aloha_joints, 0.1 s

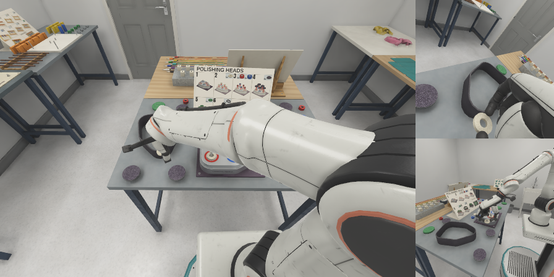R joints -41 -5 128 -35 28 34, 456 319 145, 0 1 -100, 93 38 0, 18, tips 24 39 154, 24 95 156, 9 63 92, -14 60 82, -31 59 74. Torso joints 528. Base. Camera 19 155 713, 66 -2 -75, -3 -100 0
[-0.718, -0.091, 2.232, -0.605, 0.488, 0.592, 0.13, 0.024, 0.039, 0.154, 0.024, 0.095, 0.156, 0.009, 0.063, 0.092, -0.014, 0.060, 0.082, -0.031, 0.059, 0.074, 0.528, 0.000, 0.000, 0.000]

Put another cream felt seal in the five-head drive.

[-0.609, -0.117, 2.225, -0.339, 0.468, 0.197, 0.03, 0.024, 0.042, 0.153, 0.024, 0.092, 0.155, 0.009, 0.064, 0.092, -0.015, 0.060, 0.082, -0.030, 0.058, 0.074, 0.528, 0.000, 0.000, 0.000]
